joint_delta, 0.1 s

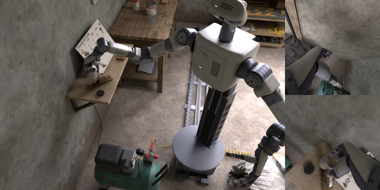R joints 24 45 19 84 21 -87 18, 529 -635 208, -1 0 -100, 75 -66 -1, 38, tips 15 10 124, 15 83 125, 6 43 72, -10 41 62, -22 39 56. L joints -4 55 33 125 -118 82 -73, 492 411 352, 61 -64 -47, -45 -76 46, 96, tips 15 12 123, 21 -106 124, 4 -106 125, -13 -107 122, -28 -104 102. Torso joints 812. Base. Camera 984 483 1215, -42 -53 -74, -76 65 -3

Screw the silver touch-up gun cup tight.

R494551524416751549157499t500501500i500500500m500501502r500500502l500500501 L501501498500499500501500 B500500500
